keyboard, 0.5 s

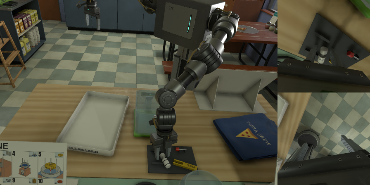R -281 438 1383, 0 100 0, -72 0 69, 110. L 156 757 599, 5 99 -15, 94 0 35, 42. Base. Camera 781, 4 57 82, 100 -6 0

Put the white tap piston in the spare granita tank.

L> w1 x26
